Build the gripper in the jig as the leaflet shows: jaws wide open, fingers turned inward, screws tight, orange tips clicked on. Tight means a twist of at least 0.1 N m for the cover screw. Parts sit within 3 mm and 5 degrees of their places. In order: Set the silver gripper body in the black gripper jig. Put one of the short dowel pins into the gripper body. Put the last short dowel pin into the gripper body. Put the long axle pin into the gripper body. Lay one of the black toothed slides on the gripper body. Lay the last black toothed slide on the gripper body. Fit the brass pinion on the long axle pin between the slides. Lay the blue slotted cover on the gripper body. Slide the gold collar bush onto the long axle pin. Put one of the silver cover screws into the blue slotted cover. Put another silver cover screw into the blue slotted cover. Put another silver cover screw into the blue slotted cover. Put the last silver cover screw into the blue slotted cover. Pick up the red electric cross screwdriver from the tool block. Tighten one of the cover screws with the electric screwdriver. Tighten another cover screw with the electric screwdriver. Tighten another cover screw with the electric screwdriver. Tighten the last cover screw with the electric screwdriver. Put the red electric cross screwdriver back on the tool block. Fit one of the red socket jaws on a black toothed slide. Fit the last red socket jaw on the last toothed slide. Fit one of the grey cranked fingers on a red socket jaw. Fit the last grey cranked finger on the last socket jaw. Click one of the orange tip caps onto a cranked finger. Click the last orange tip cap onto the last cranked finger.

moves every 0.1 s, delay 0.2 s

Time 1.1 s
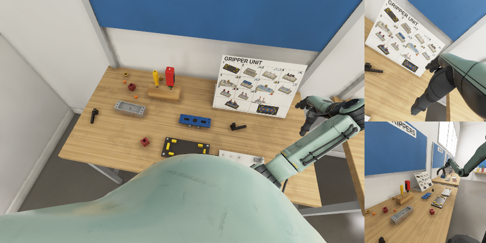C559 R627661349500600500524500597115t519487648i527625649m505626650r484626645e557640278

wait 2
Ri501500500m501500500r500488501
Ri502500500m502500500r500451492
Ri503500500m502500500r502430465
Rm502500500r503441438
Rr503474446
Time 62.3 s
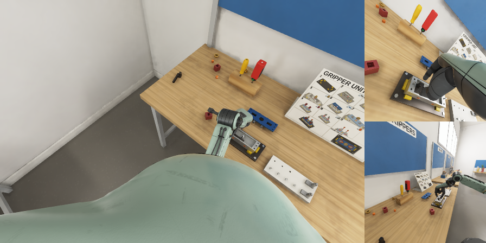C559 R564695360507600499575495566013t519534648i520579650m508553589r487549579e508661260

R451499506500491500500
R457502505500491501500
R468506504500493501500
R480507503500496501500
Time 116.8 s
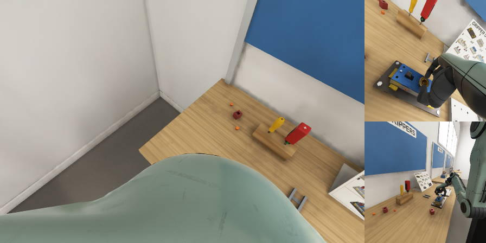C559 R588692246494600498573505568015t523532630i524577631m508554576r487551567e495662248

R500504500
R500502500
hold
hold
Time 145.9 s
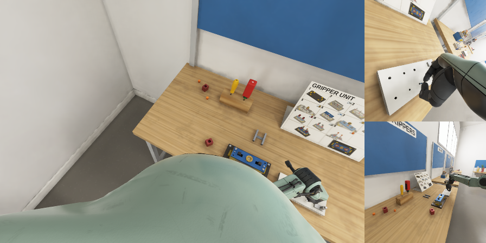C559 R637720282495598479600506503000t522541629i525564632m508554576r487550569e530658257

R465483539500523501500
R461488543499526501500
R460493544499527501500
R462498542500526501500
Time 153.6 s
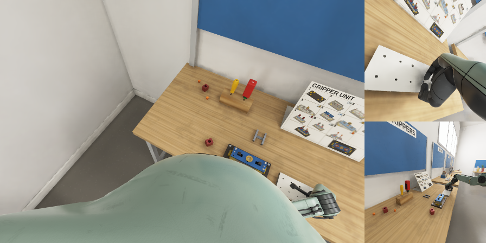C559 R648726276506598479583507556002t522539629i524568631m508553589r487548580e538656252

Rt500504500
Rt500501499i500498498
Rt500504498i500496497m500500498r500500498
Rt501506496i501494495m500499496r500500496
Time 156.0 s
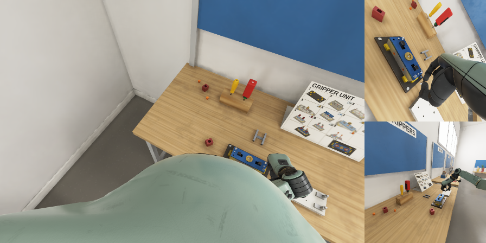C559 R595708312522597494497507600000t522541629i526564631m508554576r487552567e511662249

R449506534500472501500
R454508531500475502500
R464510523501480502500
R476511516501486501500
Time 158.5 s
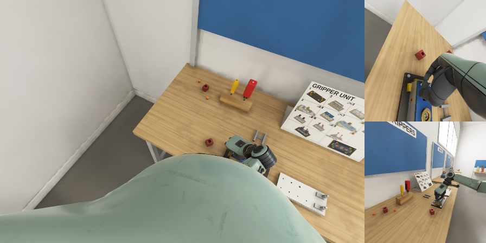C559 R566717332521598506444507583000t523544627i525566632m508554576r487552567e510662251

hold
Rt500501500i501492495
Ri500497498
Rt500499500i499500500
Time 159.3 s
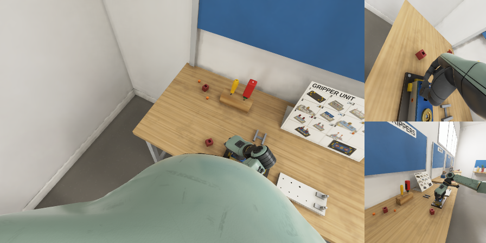C559 R566718332521598506444507583000t523545626i525570633m508554576r487552567e509662251

Rt500494501i499505498m500499504r500498503
Rt500494502i499506497m500498508r500497507
Rt499497502i499503498m500498509r500497508
Ri499500499m500499508r500498507
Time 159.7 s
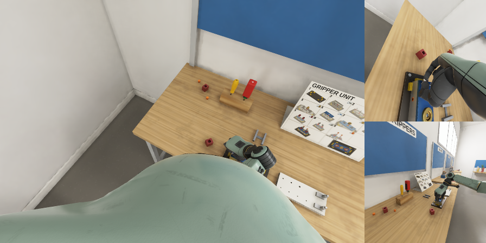C559 R566718331521598506444507583005t523540626i525574632m508553578r487551569e509662251

R500497500t499501501m500500506r500499505
R500493500i500499500r500500504
R500489500i500499500
R501487502
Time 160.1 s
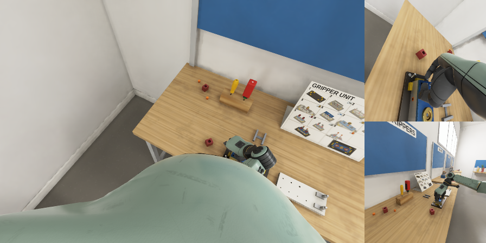C559 R566717331521598506444507583006t522538628i524575630m508552588r487548578e509662251

R505488514m500500501
R509491528500499500500
R512494538500498500500
R513497540500497500500
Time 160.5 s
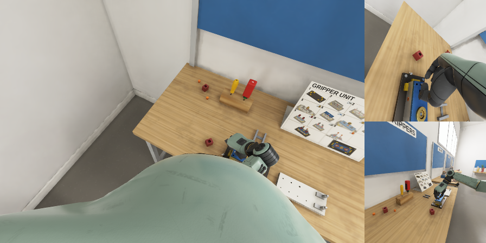C559 R568712338521598506443507582005t522539629i524574630m508552589r487548579e514661256

R511498533
R507499522501499500500
R503499510
hold
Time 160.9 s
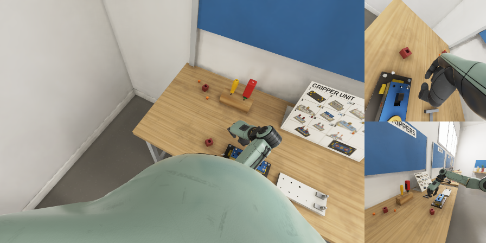C559 R573711352521598506441507580005t522539629i524574630m508552590r487548579e522658266

hold
hold
Rt500499500
Rt500496505i500504506m499500505
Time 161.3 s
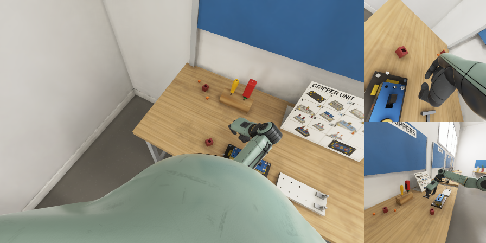C559 R573711353521598507441507580005t522539629i524574630m508552590r487548579e523658266

Rt500483516i498520517m498506526
Rt499464520i500537519m497534551
Rt500461514i506539511m499560551
Rt500470504i505524502m502559531
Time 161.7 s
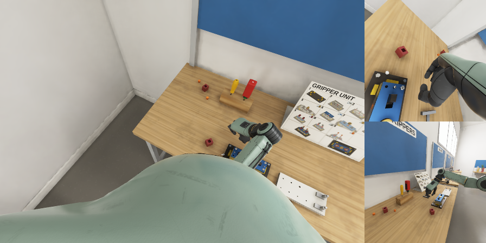C559 R573711353521598507441507580024t522528640i522589644m506554608r487548579e523658266

Rt498484498i506512498m502540508
Rt498492497i504506498m502520500
Ri503504499
Rt499497499
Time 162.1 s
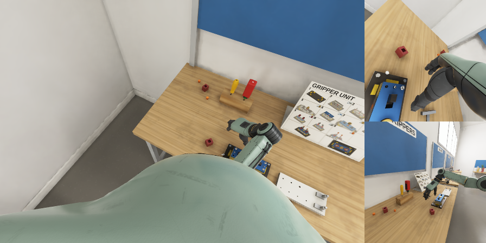C559 R573711353521598507441507580112t521491649i529623650m508620650r487548579e523658266

Rt499503501i500497501m500499500
R500490501t499510501i500492501m500495500
R500477502500501501500t500513501i500490501m500492500
R502463507500503501500t500512500i500490500m500490500
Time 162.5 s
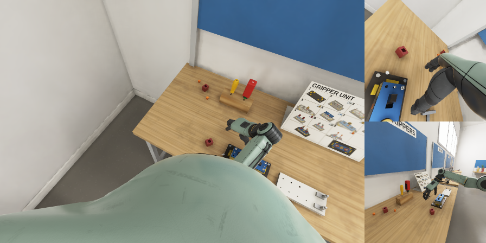C559 R573710353521598507441507580115t519489648i531623650m508625650r487548579e523658266

R504453512499506501500t500511500i500490500m500490500
R507448522499511502500t500506500i500490500m500489500
R510449531499516503500t500507500i500490500m500489500
R514455539499520504500t500505500i500497500m500495500
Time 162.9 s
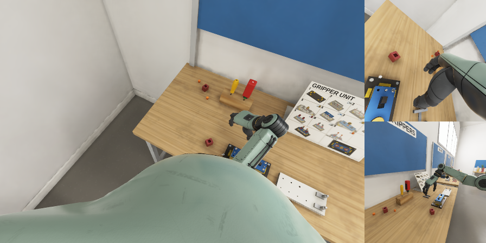C559 R574693357520598505447506584087t519505649i531609650m508613650r487548579e527656272

R516461546500524505500i500497500m500495500
R517468551501526505500t500501500i500500499m500499500
R518475554501528505500t500505500i500497500m500497500r500500499
R519482557502530505500t500501500i500499500r500500501
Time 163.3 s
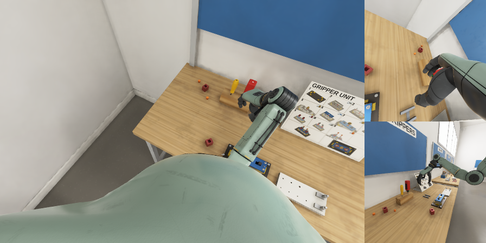C559 R580674375514599498477505597073t520511649i531603650m508604650r487548579e535647288

R519488558503530504500t500502500i500498500r500500501
R518494555504528503500t500498500m500498500
R517500549504526503500m500499500
R514505538504521502500i500501500
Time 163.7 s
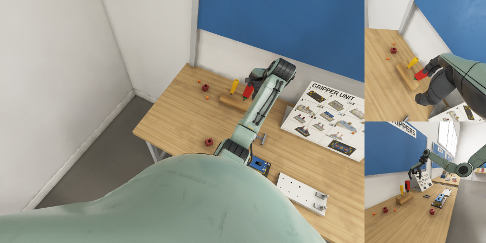C559 R588666400504600496522503598069t520513649i531600650m508602650r487548580e540634305

R509507527504515500500i500501500
R505509516503509499500
R502509508502505499500
R501507503
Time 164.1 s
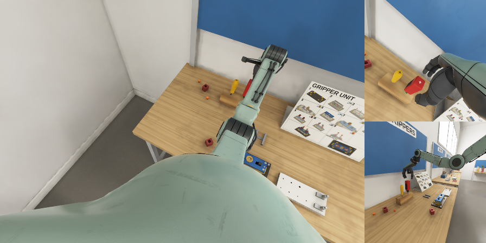C559 R593668415499600499548501588070t520512649i531601650m508601650r487548580e541626314

R501504500
hold
hold
R500500500
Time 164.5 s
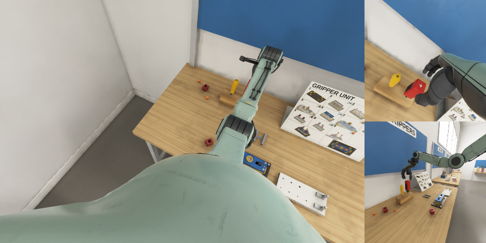C559 R594670417500600500551500586070t520512649i531601650m508601650r487548580e541626314

hold
hold
R499488498
R497477493500501500500
R491481482500503500500
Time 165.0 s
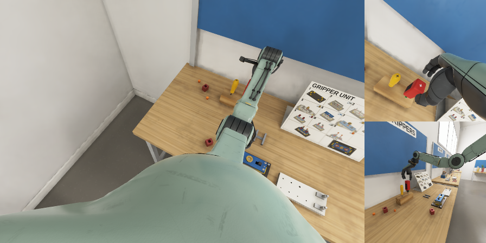C559 R594668416500600500551500586070t520512649i531601650m508601650r487548580e541626314

R485490471500504500500
R482496464499504500500
R479501459499504501500
R477507454499504501500
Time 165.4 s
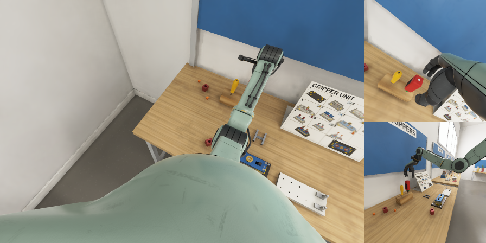C559 R587662403501600501556499583070t520511649i531601650m508601650r487548580e536635306

R475512449499504501500
R472515446498503501500
R471518446498503501500
R472520447499503501500
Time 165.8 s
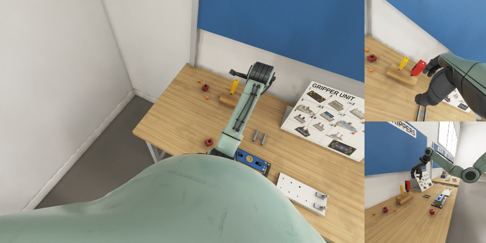C559 R576667380501600501561499579070t520511649i531601650m508601650r487548580e526650289

R473524448499503501500
R473528449498503500500
R474532451498502500500
R476537454499502501500
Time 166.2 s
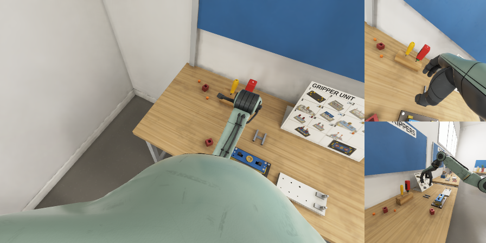C559 R565677360501600501564499577070t520511649i531601650m508601650r487548580e513660266

R480541461
R484543470499501501500
R490538481499501500500
R495531490
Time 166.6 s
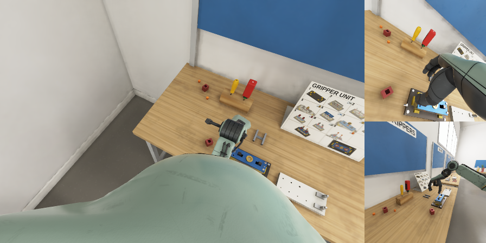C559 R556694343500600501566500575070t520511649i531601650m508601650r487548580e502663245

R498522496
R499514498
R499507499
hold
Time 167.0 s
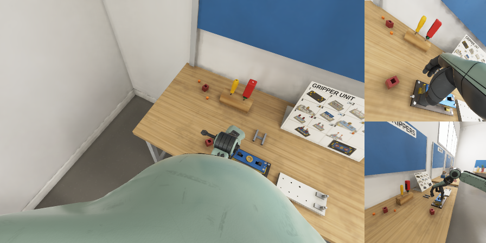C559 R555704340500600500566500575070t520511649i531601650m508601650r487548580e499662239

R500500500
hold
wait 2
R500500500t500496501i498506501m499490497
Rt500489501i494514501m498469482
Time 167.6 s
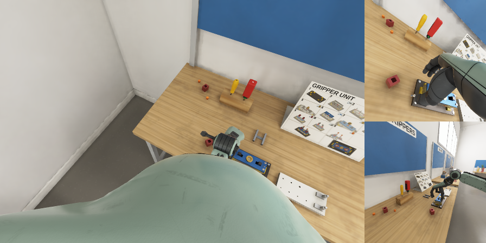C559 R555705340500600500566500575071t519511649i531601650m508601650r487548580e499662239

Rt500483500i492516500m499458461
Rt501485500i494513499m501466447
Rt501490499i495506499m502483465
Rt500493498i497506498
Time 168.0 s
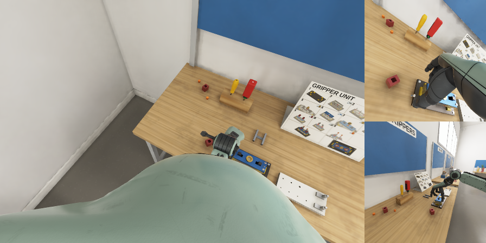C559 R555705340500600500566500575074t520494649i523619650m507557609r487548580e499662239

Rm500499494
hold
hold
Rt500499500
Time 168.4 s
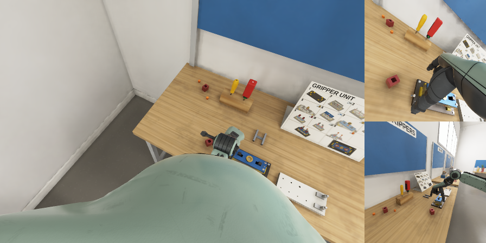C559 R555705340500600500566500575082t520488647i520625648m508552591r487548580e499662239

Rm500500499
hold
hold
hold
hold
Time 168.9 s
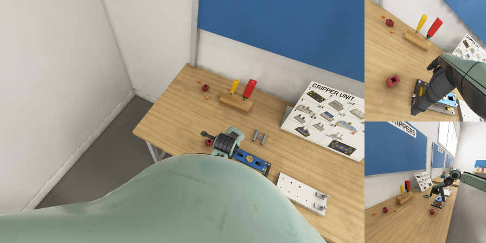C559 R555705340500600500566500575083t520487647i520625648m508552589r487548580e499662239

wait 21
R500502499499499499500t500506501i500492501
R500504499498498497500t500510501i500489501
R500506499496497495500t500512501i500488501
R500507498495497494500t499511500i499490500
R500509497495496494500t499510500i499489500
R500511497494495493500t500510500i500489497
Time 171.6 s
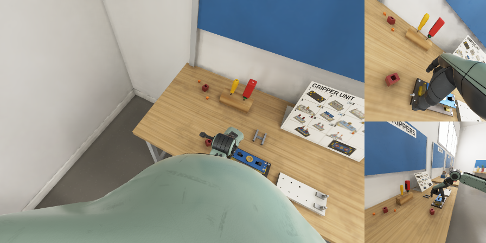C559 R555707339506600496564500577065t520498649i520612650m508552589r487548580e499662239

R500512497494494491500t500510497i500489491
R500513497494494490500t501511490i502490486
R500514496494494490500t501511484i502491485
R500513497494494491500t502508483i502492490
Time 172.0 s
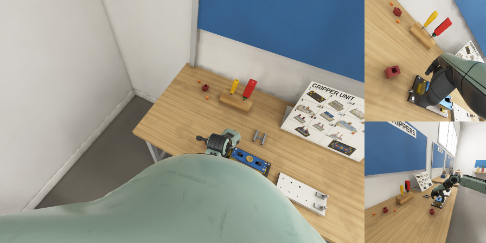C559 R555712337518597488557500582043t519512647i520596643m508552589r487548580e499662238

R500512497495495492500t502507489i502491495
R500511497496496493500t501508496i501490499
R500510497497497494500t500510499i500495500
R500509498497497495500t500508500i500495500
